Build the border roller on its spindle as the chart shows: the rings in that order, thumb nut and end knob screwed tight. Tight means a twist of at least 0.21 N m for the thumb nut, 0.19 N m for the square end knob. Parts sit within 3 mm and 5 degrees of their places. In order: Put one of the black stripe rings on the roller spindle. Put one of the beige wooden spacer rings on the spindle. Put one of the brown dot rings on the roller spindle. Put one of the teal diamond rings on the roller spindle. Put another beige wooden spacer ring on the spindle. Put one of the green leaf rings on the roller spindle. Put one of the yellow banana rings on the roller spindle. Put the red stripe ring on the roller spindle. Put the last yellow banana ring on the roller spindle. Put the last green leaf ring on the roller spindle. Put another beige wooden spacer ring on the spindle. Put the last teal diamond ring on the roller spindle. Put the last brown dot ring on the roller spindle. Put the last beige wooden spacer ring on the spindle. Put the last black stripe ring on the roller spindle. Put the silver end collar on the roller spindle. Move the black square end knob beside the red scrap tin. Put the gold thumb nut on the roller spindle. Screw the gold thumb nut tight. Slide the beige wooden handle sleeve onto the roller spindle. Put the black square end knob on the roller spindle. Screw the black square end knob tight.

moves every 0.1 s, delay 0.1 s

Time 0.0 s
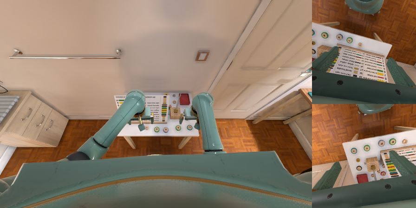C558 R548661322500600501400500495110e553612249 L478652315501600499400501495110e434609259

hold
L500499500
L502498503501503500500
L505494508504507499500
L507491514506511499500
L510487519508515499500
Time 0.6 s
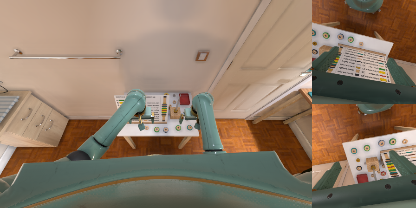C558 R548661322500600501400500495110e553612249 L480650318502600503400502502110e433608262

L514483523510520500500
L516479527513524501500
L518476530515528502500e490486526
L519473532517532503500e488483529
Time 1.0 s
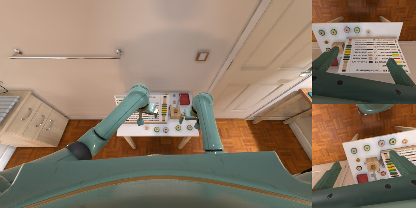C558 R548661322500600501400500495110e553612249 L486643328504598519406498534110e431603271

L521470533519536505500e489480529
L522467533521539508500e489477530
L522465532523541511500e488474531
L522464531524542513500e488472530
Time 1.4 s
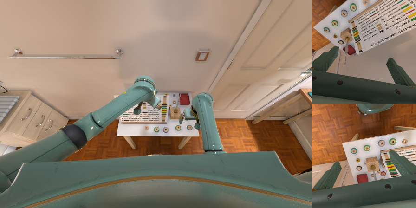C558 R548661322500600501400500495110e553612249 L495630343512590543439473574110e427593284

L521463529525543516500e487469529
L519463526526543520500e487465527
L517464522527543522500e486463525
L514466519527542524500e486462523
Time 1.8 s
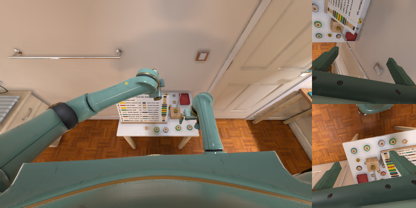C558 R548661322500600501400500495110e553612249 L505612356526572564512431572110e422579296

L511469517528540526500e486461520
L508471515528538527500e487460517
L505474512526536528500
L502477510525533528500
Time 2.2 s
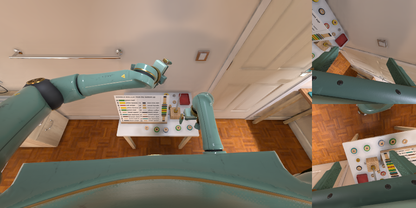C558 R548661322500600501400500495110e553612249 L508602362538558572564427525110e416562304

L499479508524531526500
L496482507522528525500
L494484505520524523500
L494486504518521521500
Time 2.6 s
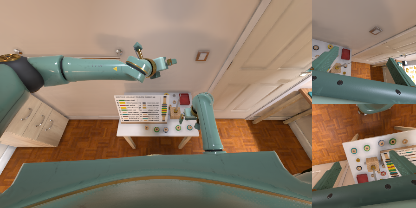C558 R548661322500600501400500495110e553612249 L507593366550549571586464464110e412547306

L494489503516518518500
L494491503513515515500
L494493502510511512500
L495495501507508509500
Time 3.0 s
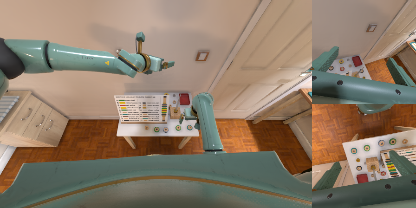C558 R548661322500600501400500495110e553612249 L505589367555547569580494440110e409538306

L497497500504505505500
L499498500502502502500
hold
hold
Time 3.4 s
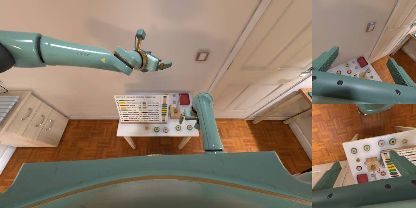C558 R548661322500600501400500495110e553612249 L504588367556547568577500437110e409536306

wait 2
R501499500
R506500502502500498500
R515500505504500496500
R525500508506500494500
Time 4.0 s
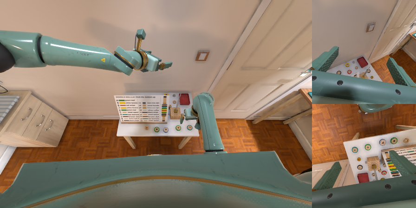C558 R552661323503600503400503495110e555612249 L504588367556547568577500437110e409536306

R534498511509500491500e519501495
R542496515512499488500e523500494
R550492519514497485500e530499493
R556486523516495482500e536497492
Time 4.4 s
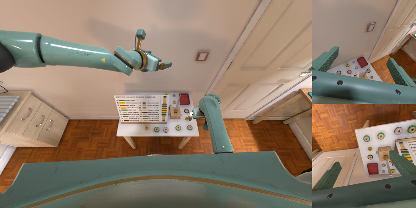C558 R569659330520596520402521495110e566612247 L504588367556547568577500437110e409536306

R560477527519492479500e541494491
R561467531521487476500e545490490
R557458533522483474500e548487489
R549447535522478471500e551482490
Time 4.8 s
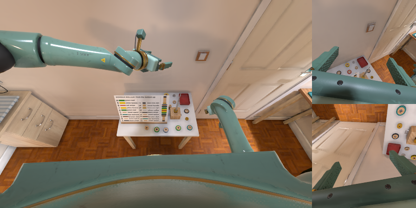C558 R597643344545570556420559489110e584608243 L504588367556547568577500437110e409536306

R537439535521473468500e552477490
R521434533520468466500e551472491
R502433529517463465500e551467492
R484436523515460463500e548462495
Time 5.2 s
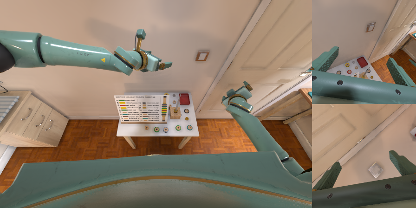C558 R604619357537534586460590482110e606597240 L504588367556547568577500437110e409536306

R475438519514460461500e542461499
R473441516513462460500e534463503
R473445512512464458500e528466506
R471454506510465457500e524467506
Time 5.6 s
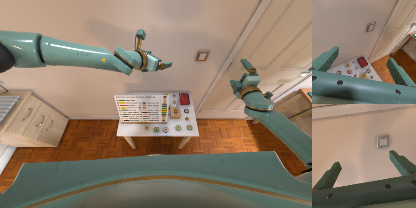C558 R591592364489505599534594500110e621581241 L504588367556547568577500437110e409536306

R470466498508466457500e521467507
R472477492507468457500
R477488488505470459500
R484497485503473461500e513470506
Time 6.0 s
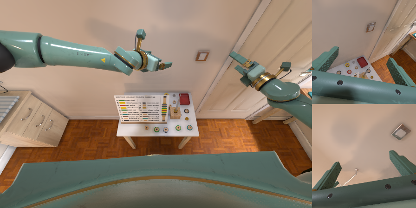C558 R581584361454513588573562529110e630566245 L504588367556547568577500437110e409536306

R491502484501476464500e510472506
R496506484499478467500e508474506
R502507485498481470500e507475506
R506507486498484474500e505480505
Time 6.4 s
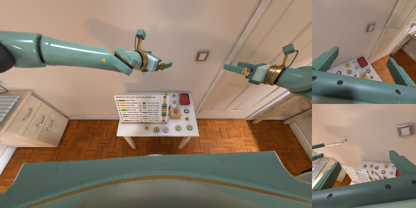C558 R580586354442540571581521555110e634554247 L504588367556547568577500437110e409536306

R507506488498487479500e504482503
R507504490498490483500e503484503
R506503492498493487500e502489502
R505502495499496492500
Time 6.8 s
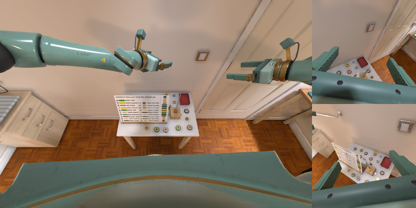C558 R583589350444557561575502567110e635548248 L504588367556547568577500437110e409536306

hold
hold
hold
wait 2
R499499499
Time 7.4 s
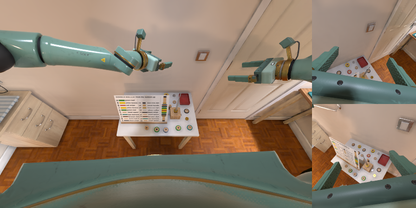C558 R583589350445558560574500568110e635547248 L504588367556547568577500437110e409536306

hold
hold
R500499500
B500499501
B499497504
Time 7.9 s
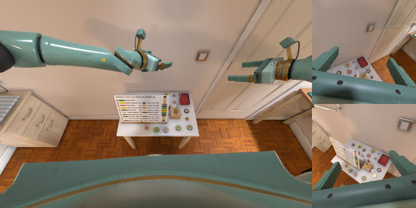C558 R583588350445558560574500568110e635547248 L504588367556547568577500437110e409536306

B498494507
B498491510
B497487514
B496484518
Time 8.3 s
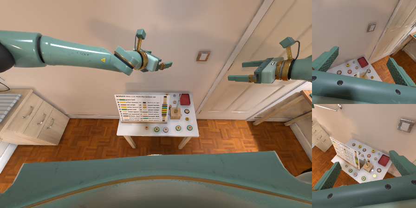C558 R583588350445558560574500568110e635547248 L504588367556547568577500437110e409536306

B496481522
B495478525
B495476528
B494473531
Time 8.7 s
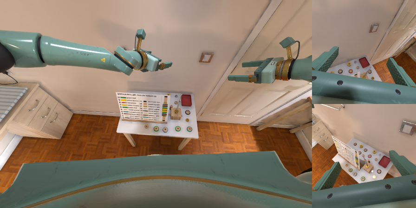C558 R583588350445558560574500568110e636547249 L504588367556547568577500437110e410536305

B493470533
B493468536
B493466539
B493464541
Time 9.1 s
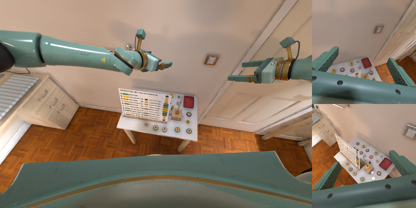C558 R583588350445558560574500568110e637547250 L504588367556547568577500437110e410536305

B492462543
L500500500 B492461544
B492460546
B491458547
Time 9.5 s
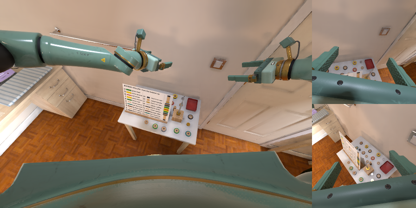C558 R583588350445558560574500568110e637547250 L504588367556547568577500437110e410536304

B491457548
B491457549
B491456550
B491456550
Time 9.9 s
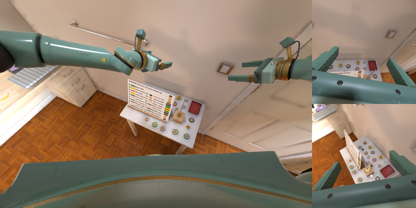C558 R583588350445558560574500568110e635547248 L504588367556547568577500437110e409536306

B491457549
B491457549
B492457549
B492458548
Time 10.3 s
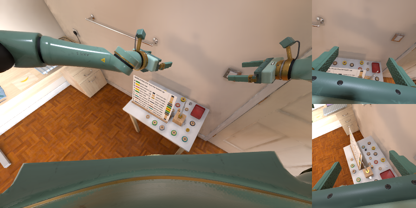C558 R583588350445558560574500568110e635547248 L504588367556547568577500437110e409536307

B491459546
B491460544
B492462543
B493464541
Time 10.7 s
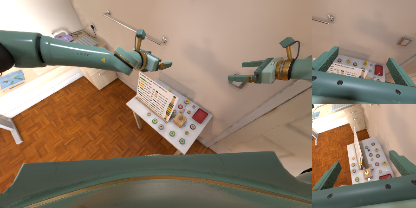C558 R583588350445558560574500568110e637547250 L504588367556547568577500437110e409536305

B493466539
B493468537
B494470534
B494472531
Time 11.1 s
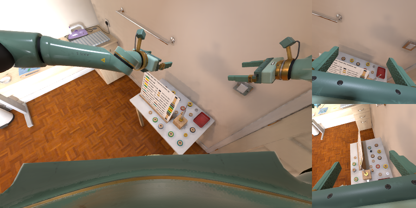C558 R583589350445558560574500568110e636547249 L504588367556547568577500437110e409536305

B494475528
B495478525
B496481522
B496484519
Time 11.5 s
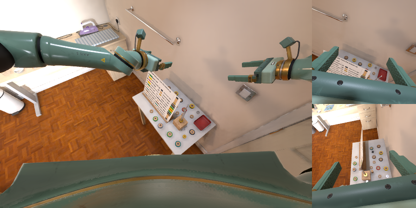C558 R583588350445558560574500568110e636547249 L504588367556547568577500437110e409536306

B497487515
B498490511
B498493508
hold
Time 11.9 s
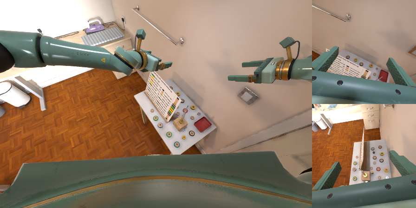C558 R583589350445558560574500568110e635547248 L504588367556547568577500437110e409536306

hold
hold
hold
hold
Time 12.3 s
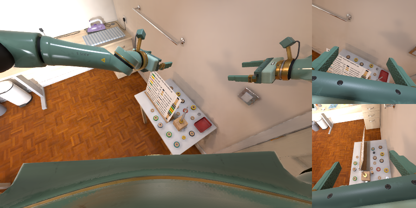C558 R583588350445558560574500568110e635547248 L504588367556547568577500437110e409536306

hold
R500501499 L500501499
R499504500e500503500 L499504499e500504500
R499508500e500507500 L499508500e500508500
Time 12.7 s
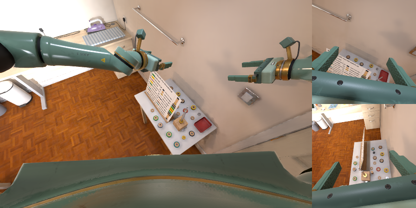C558 R583589350445558560574500568110e635547248 L504588367556547568577500437110e409536306

R500512500e500512500 L500513500e500513500
R500517499e500515500 L501517500e500517500
R500520499e500517500 L500520499e500519500
R500520500e500517501 L500520499e500519500
